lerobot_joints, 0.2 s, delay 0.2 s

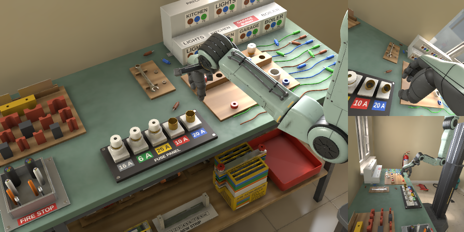R joints -18 -7 113 -21 -76 35, 515 82 149, 0 0 -100, 95 -31 0, 35, tips 19 29 149, 31 83 150, 8 83 150, -13 48 79. Torso joints 832. Base. Camera -283 536 975, 64 -29 -71, -47 -88 -6
{"j1.pos": -17.8, "j2.pos": -6.6, "j3.pos": 113.1, "j4.pos": -21.0, "j5.pos": -76.3, "j6.pos": 35.4, "grip.pos": 31, "thumb_x.pos": 19.3, "thumb_y.pos": 28.7, "thumb_z.pos": 148.9, "index_x.pos": 31.1, "index_y.pos": 83.0, "index_z.pos": 149.8, "middle_x.pos": 8.1, "middle_y.pos": 83.3, "middle_z.pos": 149.8, "ring_x.pos": -13.2, "ring_y.pos": 48.0, "ring_z.pos": 79.5, "t1.pos": 832.2, "forward.pos": 0.0, "left.pos": 0.0, "turn_left.pos": 0.0}

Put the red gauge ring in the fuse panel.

{"j1.pos": 0.9, "j2.pos": -9.6, "j3.pos": 115.1, "j4.pos": -3.9, "j5.pos": -68.9, "j6.pos": 6.5, "grip.pos": 31, "thumb_x.pos": 18.7, "thumb_y.pos": 28.8, "thumb_z.pos": 149.0, "index_x.pos": 31.1, "index_y.pos": 82.9, "index_z.pos": 149.9, "middle_x.pos": 8.1, "middle_y.pos": 84.0, "middle_z.pos": 149.8, "ring_x.pos": -13.2, "ring_y.pos": 48.0, "ring_z.pos": 79.6, "t1.pos": 832.1, "forward.pos": -0.1, "left.pos": 0.0, "turn_left.pos": 0.0}
